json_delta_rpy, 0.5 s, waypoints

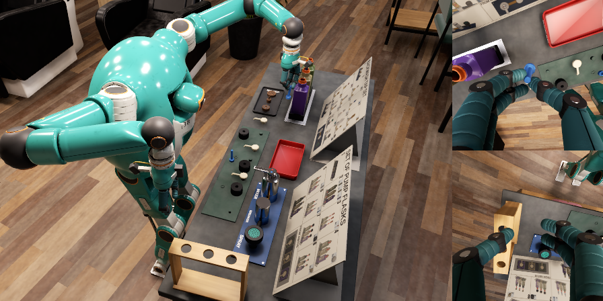R 269 -434 1092, 0 0 -100, -26 97 0, 36, tips 0 -27 145, 12 26 147, -12 26 147. L 449 272 1043, 5 2 -100, -37 -93 -4, 0, tips 0 9 145, 12 -10 147, -12 -6 145. Base. Camera 605 -985 1866, -23 69 -69, 95 31 0

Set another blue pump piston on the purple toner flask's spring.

{"right": {"position": {"x": 0.1, "y": -0.3, "z": -0.2}, "grip": 0.28, "thumb": {"thumb_x": 0.0, "thumb_y": 0.1, "thumb_z": 0.0}, "index": {"index_x": 0.0, "index_y": 0.1, "index_z": -0.1}, "middle": {"middle_x": 0.0, "middle_y": 0.2, "middle_z": 0.0}}, "left": {"position": {"x": 25.5, "y": 116.0, "z": 21.7}, "rotation": {"roll": 0.3, "pitch": 0.0, "yaw": 0.1}, "thumb": {"thumb_x": 0.0, "thumb_y": -3.7, "thumb_z": -1.6}, "index": {"index_x": 0.0, "index_y": 5.6, "index_z": -2.0}, "middle": {"middle_x": 0.0, "middle_y": 0.2, "middle_z": 0.0}}, "base": {"forward": 0.0, "left": -0.1, "turn_left": 0.0}}
